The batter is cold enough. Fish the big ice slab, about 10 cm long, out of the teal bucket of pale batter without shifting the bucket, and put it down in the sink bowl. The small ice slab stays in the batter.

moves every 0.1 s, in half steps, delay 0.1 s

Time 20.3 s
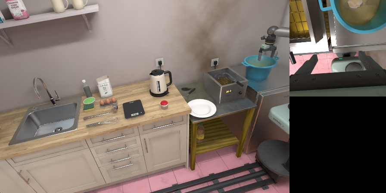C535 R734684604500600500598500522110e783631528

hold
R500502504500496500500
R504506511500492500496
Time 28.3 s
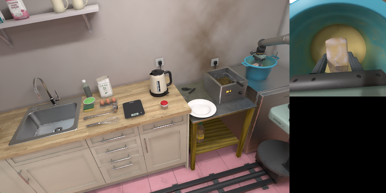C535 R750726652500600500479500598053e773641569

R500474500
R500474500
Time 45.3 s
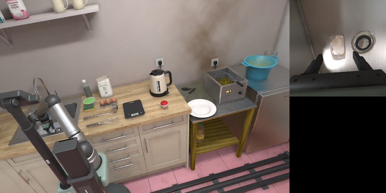C535 R256758526500600500482500598080e325654485

R500396500
R500402500
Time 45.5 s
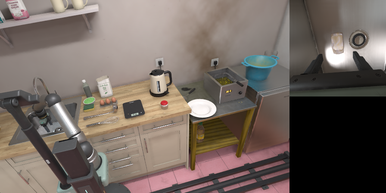C535 R256746526500600500482500598080e328651482

R500420500
R500444500
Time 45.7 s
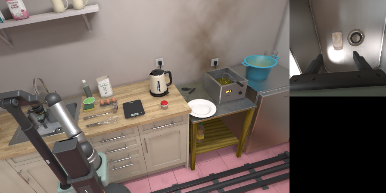C535 R256736526500600500482500598080e329649480

R499468502
R500488500
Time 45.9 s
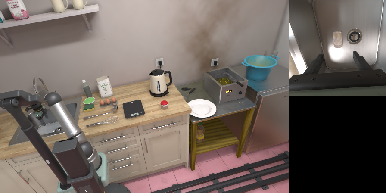C535 R256730526500600500482500598080e330648479

hold
hold
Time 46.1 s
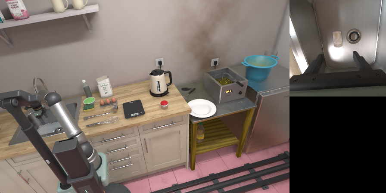C535 R256730526500600500482500598080e330648479

hold
hold
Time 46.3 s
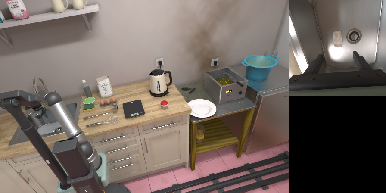C535 R256730526500600500482500598080e330648479

hold
hold
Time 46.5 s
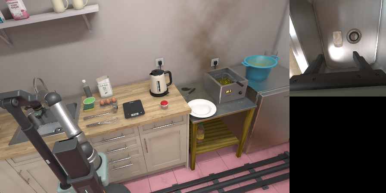C535 R256730526500600500482500598080e330648479

hold
hold
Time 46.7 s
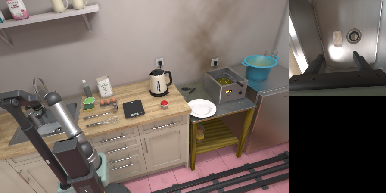C535 R256730526500600500482500598080e330648479

hold
hold
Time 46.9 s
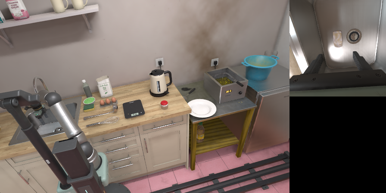C535 R256730526500600500482500598080e330648479

hold
hold
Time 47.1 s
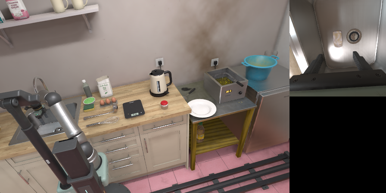C535 R256730526500600500482500598080e330648479

hold
hold
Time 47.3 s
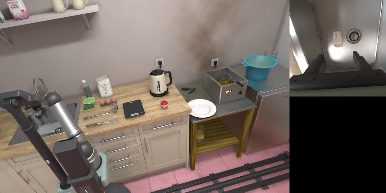C535 R256730526500600500482500598080e330648479

hold
hold
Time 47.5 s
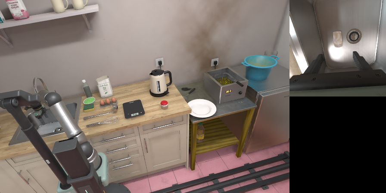C535 R256730526500600500482500598080e330648479

done
